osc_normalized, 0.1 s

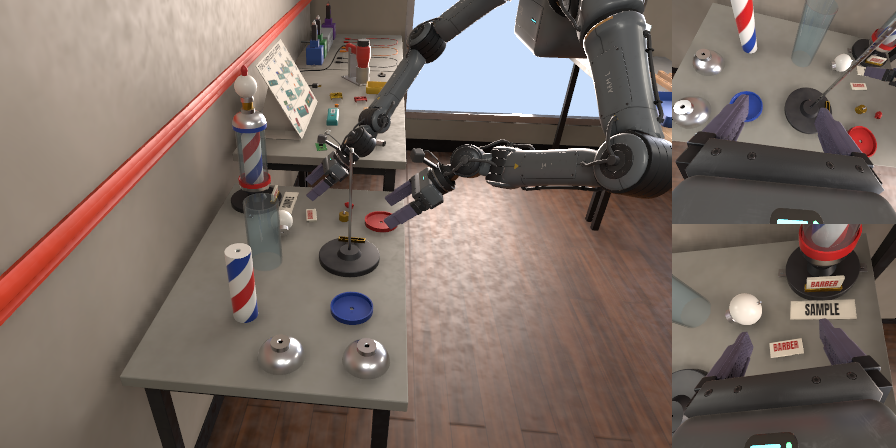R 615 -74 101, 71 13 -70, 18 -98 0, 94. L 374 250 228, 77 0 -64, 0 -100 0, 94. Base. Camera 402 1251 822, 9 -84 -54, -99 -11 0

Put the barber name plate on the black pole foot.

[-0.001, 0.002, -0.055, 0.000, 0.000, 0.000, -1.00, 0.001, 0.000, -0.051, 0.000, 0.000, 0.000, -1.00, 0.000, 0.000, 0.000]
